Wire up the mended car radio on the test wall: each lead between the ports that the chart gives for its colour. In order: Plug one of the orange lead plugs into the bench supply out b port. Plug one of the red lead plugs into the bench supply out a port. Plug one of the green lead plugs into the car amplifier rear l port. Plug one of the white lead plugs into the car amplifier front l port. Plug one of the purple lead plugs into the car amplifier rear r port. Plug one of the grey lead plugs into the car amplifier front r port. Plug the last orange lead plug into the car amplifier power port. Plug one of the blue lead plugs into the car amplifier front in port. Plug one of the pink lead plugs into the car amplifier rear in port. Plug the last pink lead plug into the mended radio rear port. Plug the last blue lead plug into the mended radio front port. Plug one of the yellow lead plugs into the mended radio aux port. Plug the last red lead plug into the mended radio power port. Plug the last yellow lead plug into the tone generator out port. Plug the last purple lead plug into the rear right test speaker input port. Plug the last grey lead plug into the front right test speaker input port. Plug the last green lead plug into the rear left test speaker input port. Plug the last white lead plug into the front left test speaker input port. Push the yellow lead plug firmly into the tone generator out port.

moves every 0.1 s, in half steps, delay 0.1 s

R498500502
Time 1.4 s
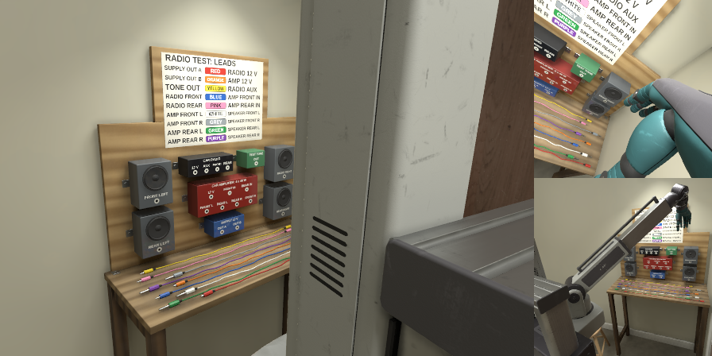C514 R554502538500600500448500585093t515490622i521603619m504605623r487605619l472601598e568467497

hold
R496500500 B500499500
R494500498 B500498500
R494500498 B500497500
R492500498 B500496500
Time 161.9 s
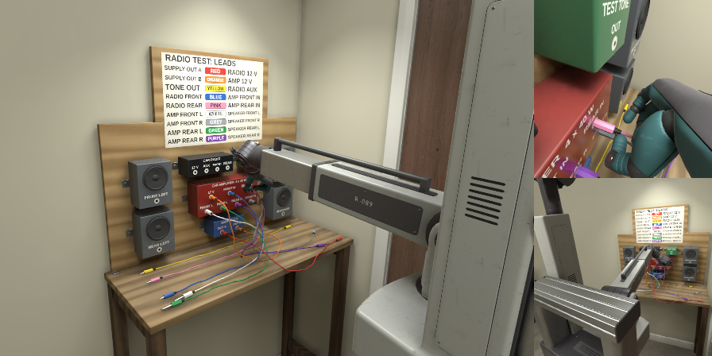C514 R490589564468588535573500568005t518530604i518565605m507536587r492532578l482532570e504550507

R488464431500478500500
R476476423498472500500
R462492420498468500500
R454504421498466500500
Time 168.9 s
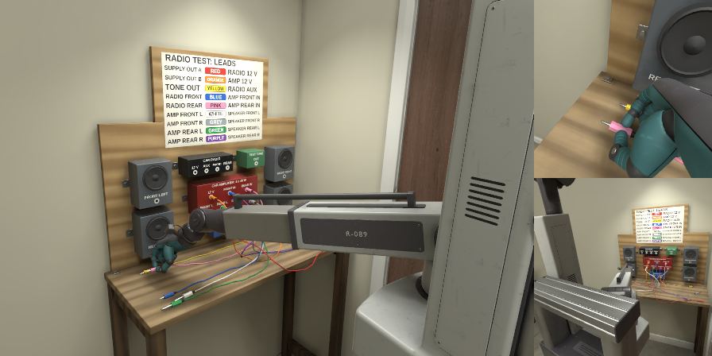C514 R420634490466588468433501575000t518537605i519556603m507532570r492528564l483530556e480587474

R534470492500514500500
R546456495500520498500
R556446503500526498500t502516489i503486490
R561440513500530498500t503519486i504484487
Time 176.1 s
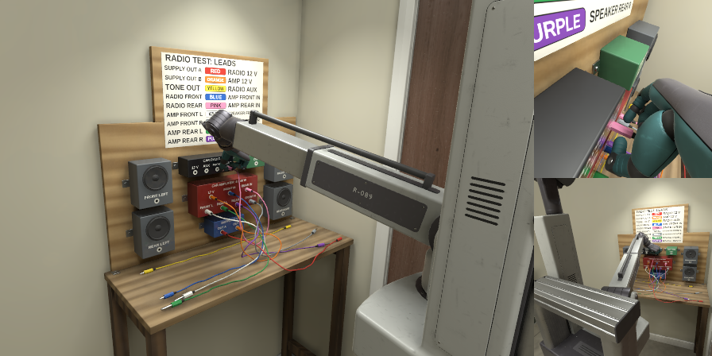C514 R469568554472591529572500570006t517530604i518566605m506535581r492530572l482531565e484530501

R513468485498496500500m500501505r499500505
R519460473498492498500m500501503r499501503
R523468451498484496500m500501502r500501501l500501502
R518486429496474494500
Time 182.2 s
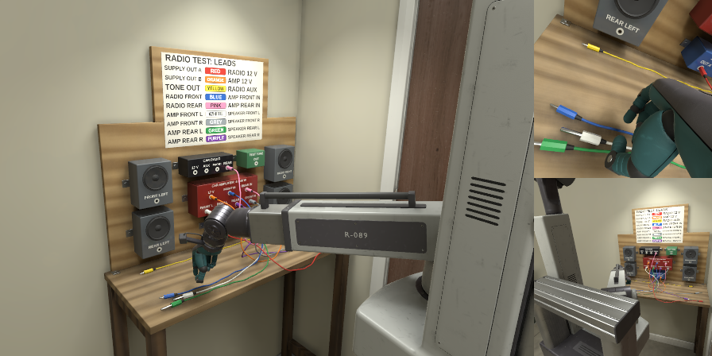C514 R451632476484598487471508595006t518530604i518565604m506536587r491532578l482532570e494578446

R465500486499530516500
R469502488499528512500
R472504490497524510500
R478506493498516508500
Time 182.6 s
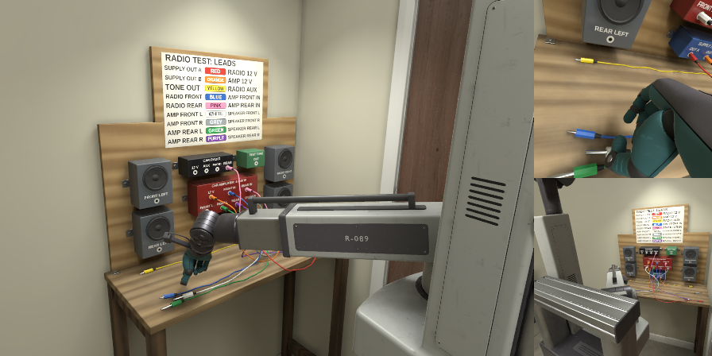C514 R443632473471595491492507599006t518530604i518565604m506536587r491532578l482532570e487580441

R484506495500510506500
R494504500
R500502502500502500500
hold
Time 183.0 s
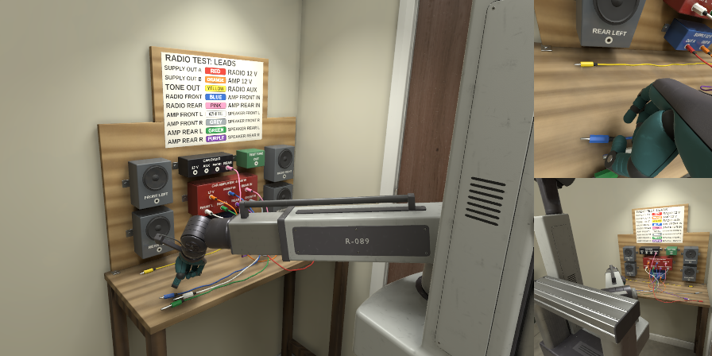C514 R440633472467594493499507600006t518530604i518565604m506536587r491532578l482532570e485581440

hold
R494510500500496500500i500501501
R484522499500494500500
R476534497500492500500
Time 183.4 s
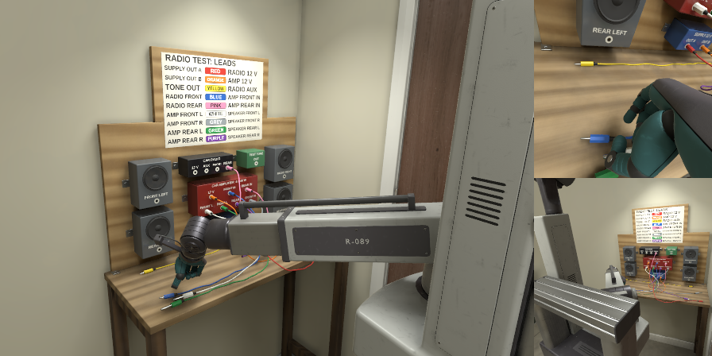C514 R440634471467594493498507600006t518530604i518565605m506536587r491532578l482532570e484582439

R476542495500490500500
R484540497
R492532500
R498522502
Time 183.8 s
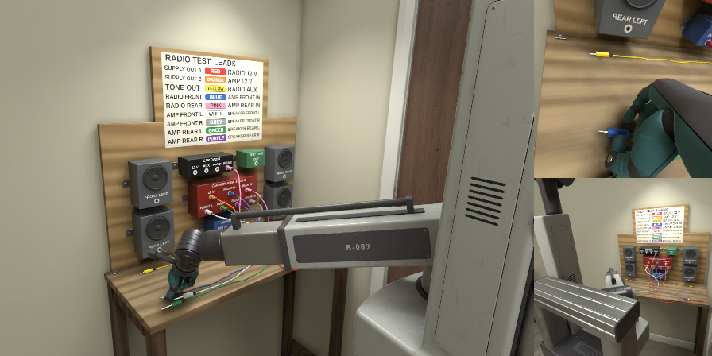C514 R435643470468594491492507599006t518530604i518566605m506536587r491532578l482532570e480591440

R502512502
hold
R502508500498500500500t500502500i499500501
Rt500505500i500497501
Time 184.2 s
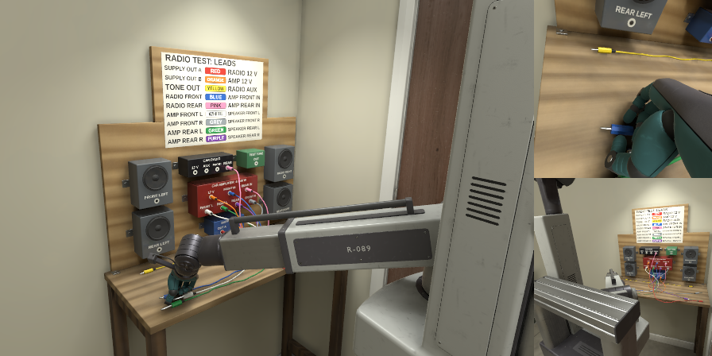C514 R435644470468594492492506599006t518530604i519565604m506536587r491532578l482532570e480592440

hold
Rt500504500i500497501
Ri500497501
R500506502i500497501
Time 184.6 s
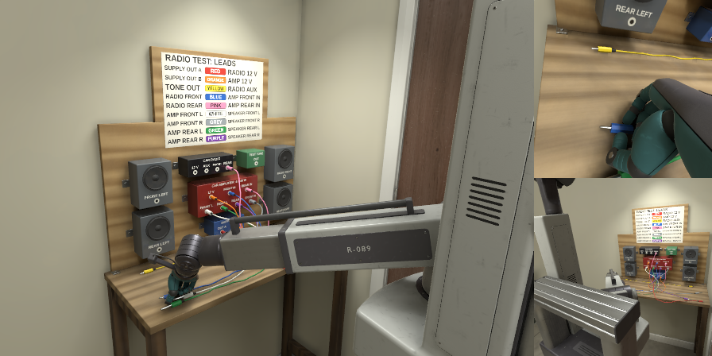C514 R435645470468594491492507599000t518534604i519561603m506536587r491532578l482532570e480592440

Rt500503498i500496499m500500499r500499499
Rt502515491i503487492m500498496r500499496l501499497
Rt503525482i505479483l502499496
Rt503526481i505479482m500498496r500499496
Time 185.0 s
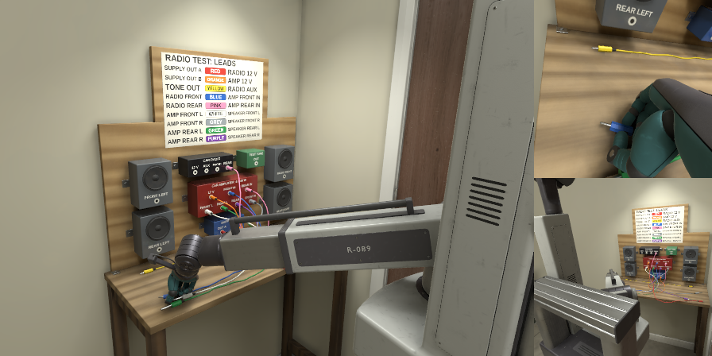C514 R435645470468594491492507599000t518535603i519557602m506536586r491531577l482532569e480592440

Rt503528480i505478482m500498496r500499496l502500496
R500498504t503529478i505479483m500498496r500499496l501499496
R500494504m500499496r500499496l501499496
R500488504t504528475i505478481m501499496r500499496l501499496
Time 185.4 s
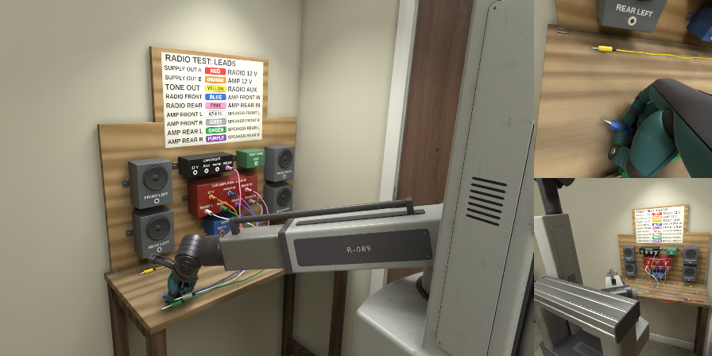C514 R435645470468594491492507599000t518537604i520556602m506533580r492530572l483531563e480591440

R502478502t504527477i505479482m501499496r500499496l501500496
R504470500t503523481i504481486m500499496r500499496l501500497
R504464498t502519485i503485489m500499496r500499496l500500496
R504466498t502515488i502488492m500499496r500500496
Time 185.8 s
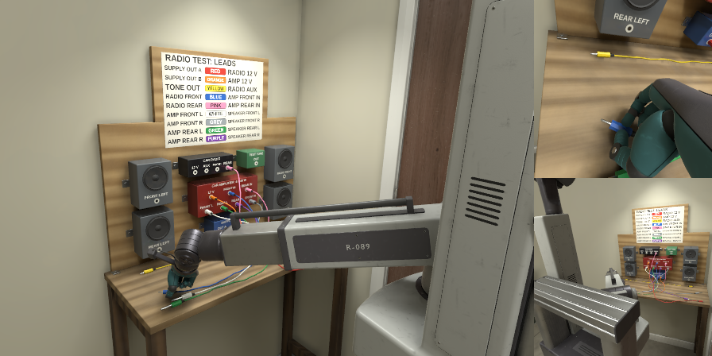C514 R435639470468594491492507599000t518538605i520556603m507532575r492528568l484530558e481586439

R504474498t502514489i502489493m500500496r500500496l500501498
R502486500r500500497
hold
hold
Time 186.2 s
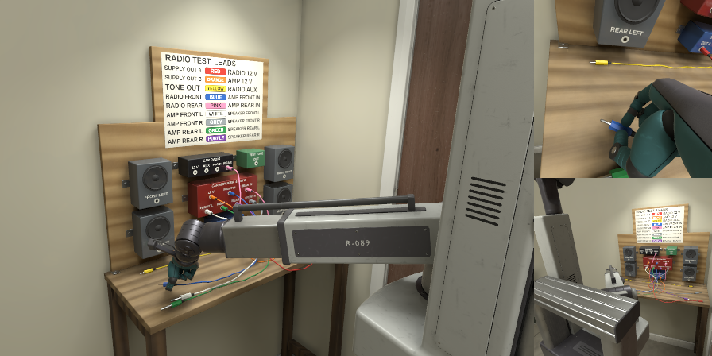C514 R436635469468594491492507599000t518537605i520556603m507532571r492528564l483531555e482583439

R504488508
R509476515500504500500
R515460525500510498500
R520448537500514498500
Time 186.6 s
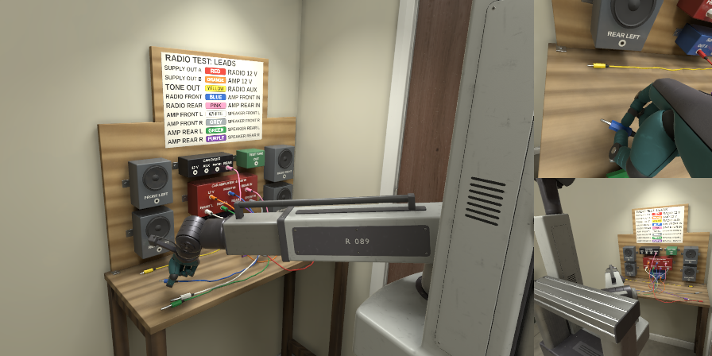C514 R436632471468594491493507600000t518537605i520556603m507532570r492528564l483531555e482581440

R527436552500518498500
R533430562500524496500t502516488i502488492m500501499r500501499l500500502
R534428566500528496500
R536430568502530496500t502519485i503485490
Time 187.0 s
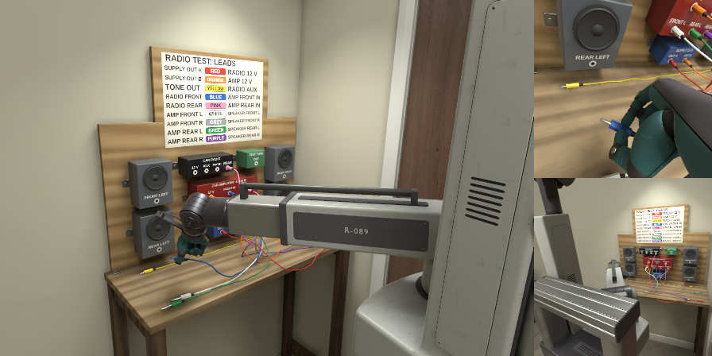C514 R443616483469595497510507599000t518537605i520556603m507532570r492529564l483531556e483566448

R536434570502530494500t503521483i504483488l501500501
R536434572500532494500t503524480i504481485
R534434572500534496500t503526477i505479483
R534436572502534494500t504528474i506478480
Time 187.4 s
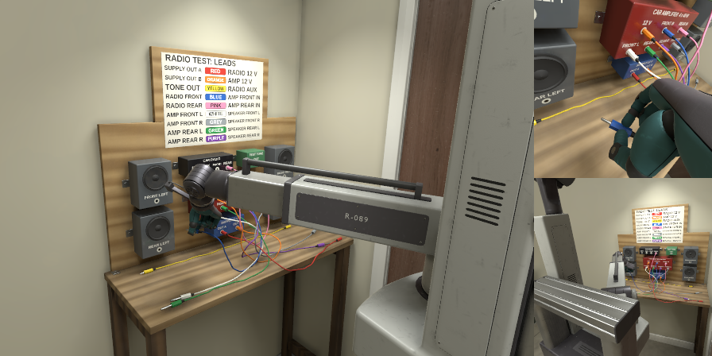C514 R452601498472596504534506594000t518538605i519556603m507532570r492529564l483531556e482553459

R534438574502534494500
R534438576500532496500
R532438578500532494500
R532440578502530494500
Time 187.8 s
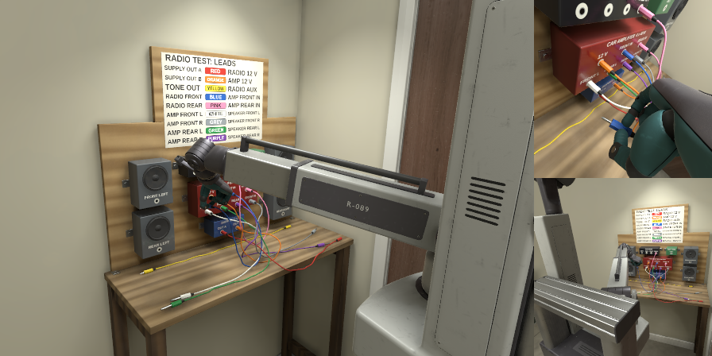C514 R458589512477597510554504584000t519538604i519556603m507532570r492529564l483531556e480544470

R528444580502528496500
R526448582502526496500
R520454577500520496500t503526476i505479482
R512466565500516498500t503523480i505482486r500500498
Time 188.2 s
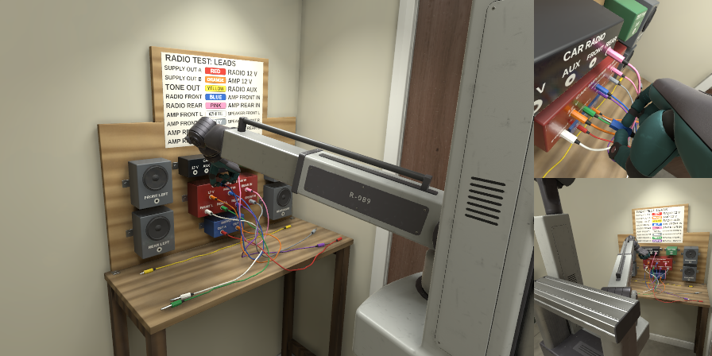C514 R465575532483597516572501569000t519538604i519556603m507532570r492529564l483531556e476531490

R505478548502510498500t502519484i503485490m500499499l500500499
R502488532502506498500t501515488i502489494
R501494516t500514489
Rl501500501
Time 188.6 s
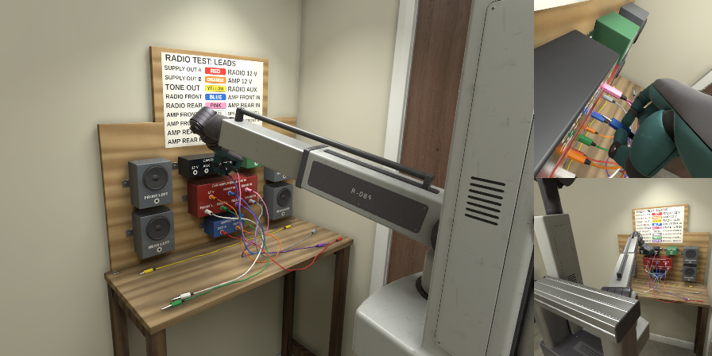C514 R467570541486598517577500564000t519538604i520557603m507532569r492529563l483531555e474528497

R502500502
Rm500501501
hold
hold
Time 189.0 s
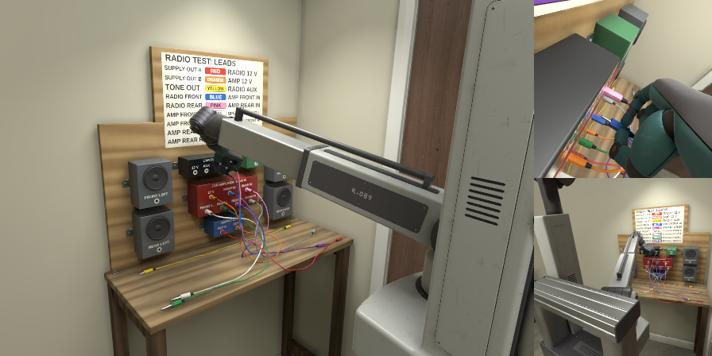C514 R467570541486597517577500564000t518538604i520557604m507532569r493529563l483531555e474528497

hold
hold
R498498506496498498500
R494496508492496496500
R489494511492496494500
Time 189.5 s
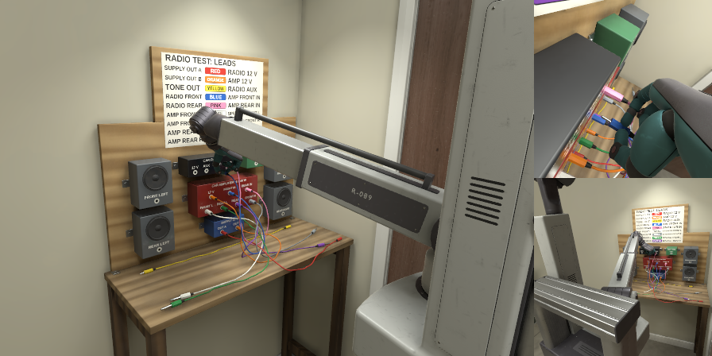C514 R466570541486598516577500564000t518538604i520557604m507532570r493529563l483531555e474528498

R489494511494496494500
R493496512496496498500
R498498508
R500500504
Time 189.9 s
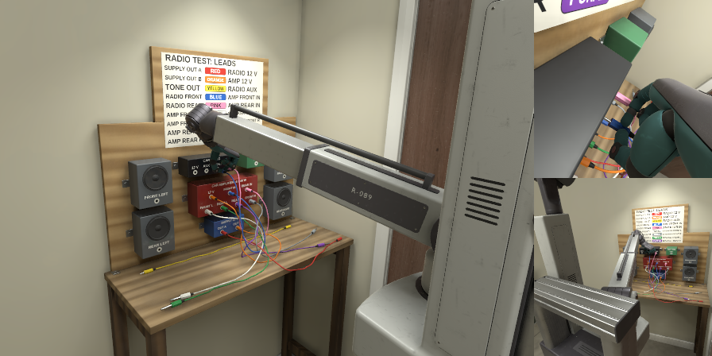C514 R464569543490599511575500567000t518538604i520557604m507532570r493529563l483531555e470526501

hold
hold
R500500504t503518486i503484488r499500500l500500502
Rt503520484i503482485
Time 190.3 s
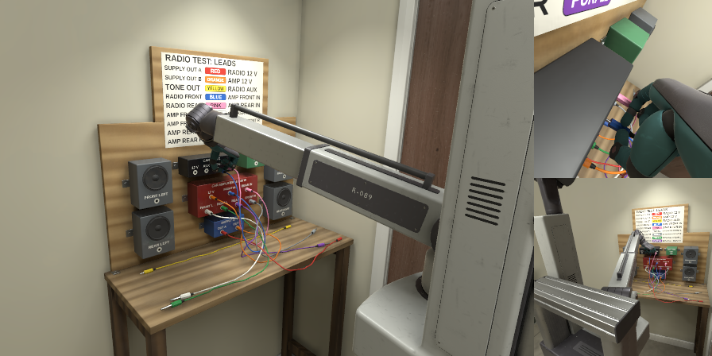C514 R464569544489599511575500567000t518538604i520557604m507532570r493529563l483531555e470526501

R498498504l501500501
R498498506t503517487i503486490m500500499r500500498l501500500
R498498506504500504500t502514489i502489493
R500498506509500511500t503517487i503487491r500500499
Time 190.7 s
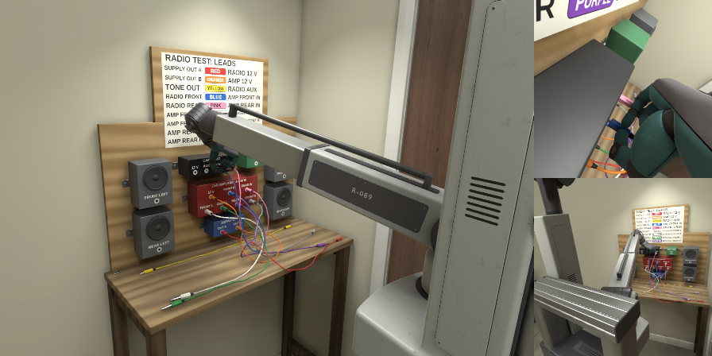C514 R463569544489599512574500567000t518538604i520557603m507532569r492529563l483531556e470526501

R502500504515502513500t503520484i503484488m500500501
R500500502517500515500m500500501
R502500502517500517500
R502500504517500517500t503522481i504482486
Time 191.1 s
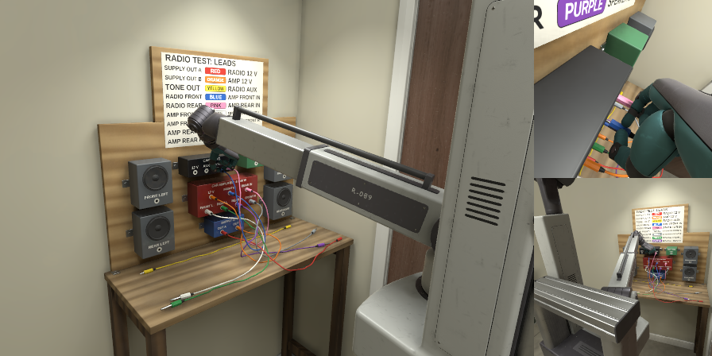C514 R462569545479595523574501567000t519538605i519557603m507532570r492529563l483531556e475529496

R502500502515500513500t503525478i505480483l500500501
R502500502512502509500t504527475i506478480
Rt504528474i506477479
R502498502502500502500l501500501
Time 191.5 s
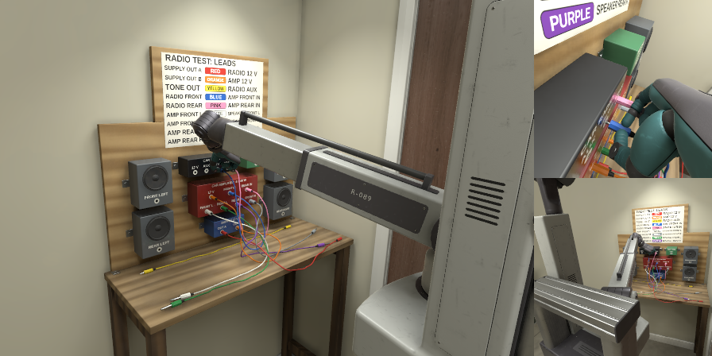C514 R462569545471590532575500567000t518538605i519556603m507532570r492529563l483531556e478531493

Rt504528473
hold
hold
hold
R500500506
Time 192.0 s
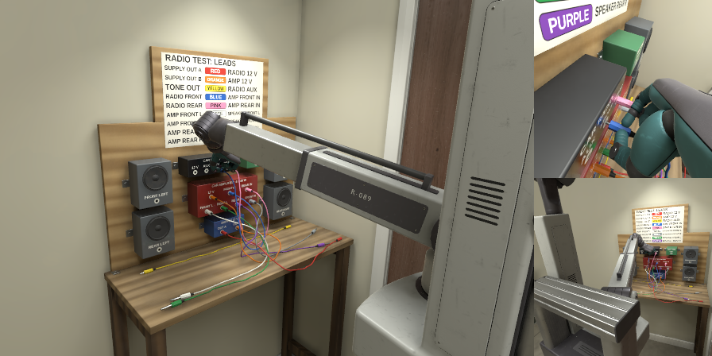C514 R462569545470590533575500567000t518538605i519557603m507532570r492529564l483531556e478531493

R498502508
R493502512
R489502515
R487502517
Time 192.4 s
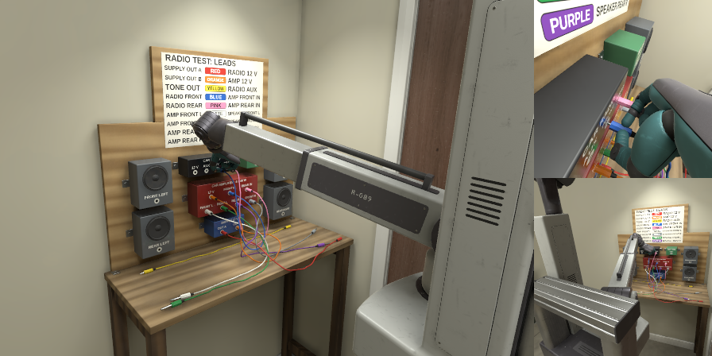C514 R461569546471590533575500567000t517538604i519557603m507532570r492529564l483531556e477531493

R489502515
R491502514
R493502514
Rt506527477i506476477
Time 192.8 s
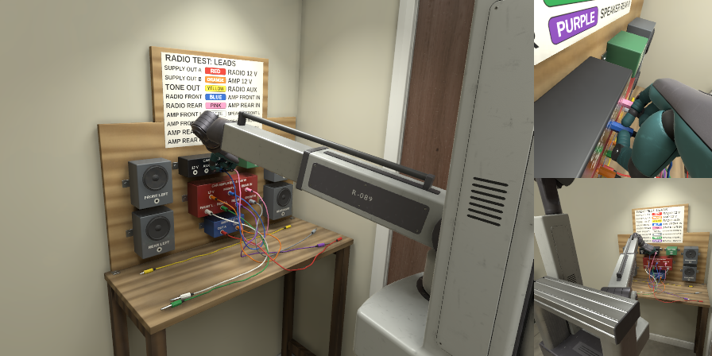C514 R460569547471590533575500566000t516538604i519557603m507532570r492529564l483531556e476531495

hold
R493502512
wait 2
R495502510
R498502506
R500500504
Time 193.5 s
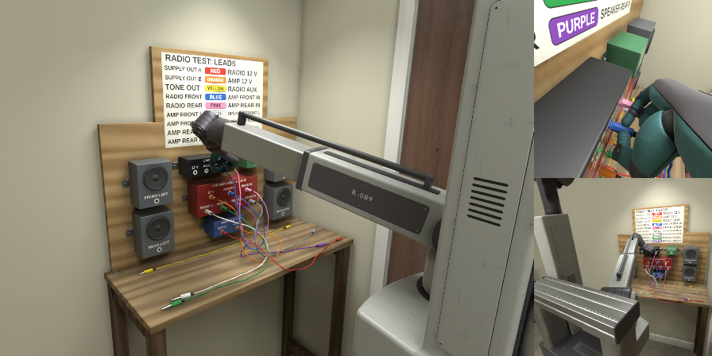C514 R460568547470590533575500566000t515538604i519557604m507532570r492529564l483531556e476531495

R502500502t505521483i505480483
Rt501508495i501492495
Rt500499500i500501500r500500499l499500500
Rr500500499l499500500
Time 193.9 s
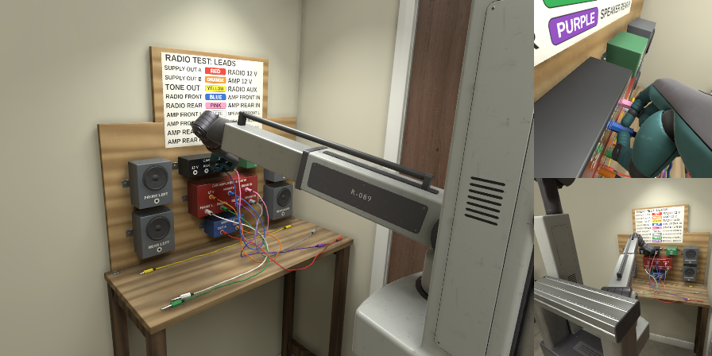C514 R461568547470590533575500567000t515538604i519557604m507532570r492529564l483531556e477531494

R500502502t500499500i500502501r500500501l501500500
Rt500499500r500500501l501500500
Rt500497500i500503501
Rt501492499i499507501m500501505r500500503l500500502
Rt501493500i498508501m500502509r500499505l500500508
Rt502497500i499505500m500502509r499501509l500500506
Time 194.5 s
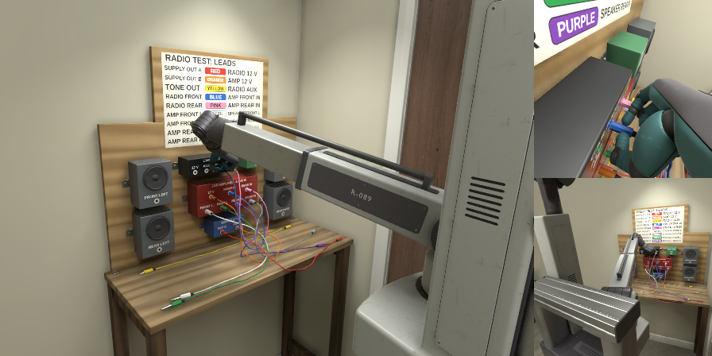C514 R460569547470590533575500567001t516532604i519563605m507533573r492529566l483531557e476531494

R504498500i499500500m499503509l500501509
R506490498i500498500m499501503l500501505
R508482494i500499500m499501506r500501503
R513472481498498500500m500501505r500501503l500501502
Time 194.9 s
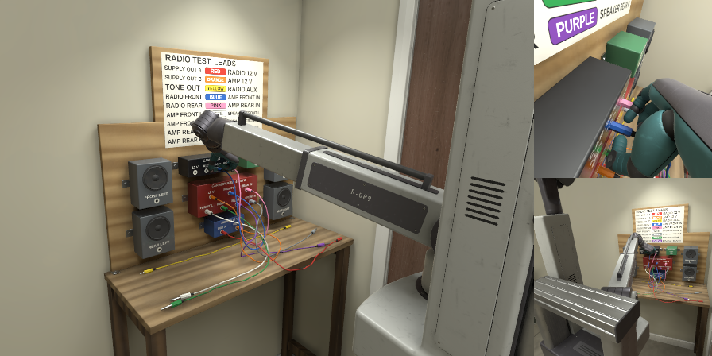C514 R461567546470590533575500567005t518530604i518565605m506535582r492530574l482531566e477529493

R518466465498496500500l500501502
R509480442496490498500r500501502l500501504
R492504427494484498500
R472534428494480498500t500499500
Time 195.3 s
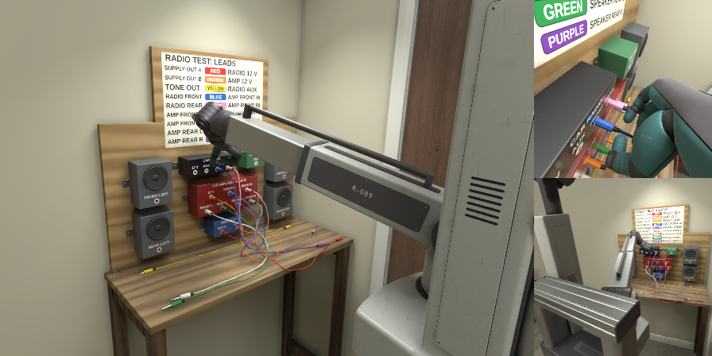C514 R463562538470590530572501570005t518531604i518566605m506536586r492531577l482532568e480525486

R459556440492476496500
R453570451490474495500
R454578461490472497500
R456582470490470497500
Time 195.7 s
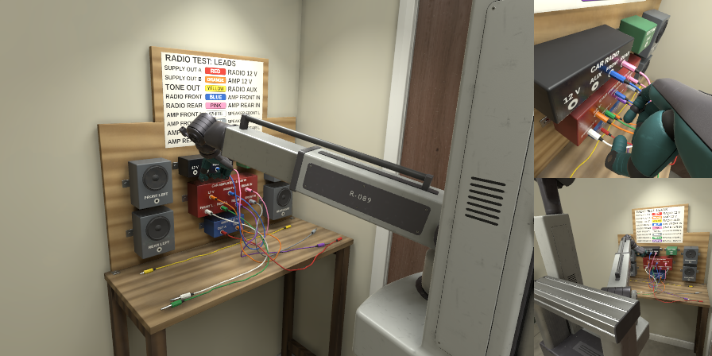C514 R453576522468593518556503582006t517530604i518566605m506536587r492531578l482532570e477537474

R459588476490470495500
R463592482490470495500
R465592486490470497500
R468594490490470497500
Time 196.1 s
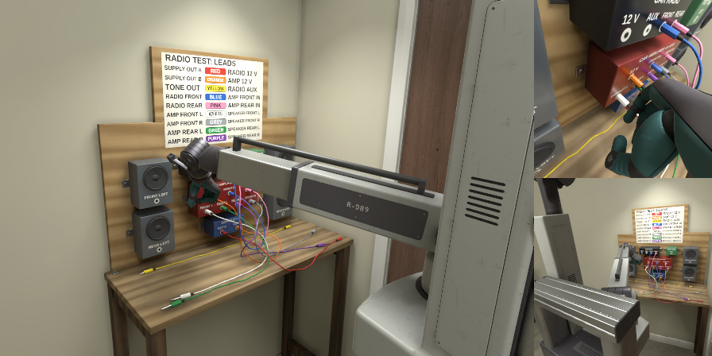C514 R444596516469595504536508593006t517530604i518566605m506536587r492531578l482532570e474552474

R472596494490472495500
R476598499490474495500
R480600501492476498500
R484598505492480500500
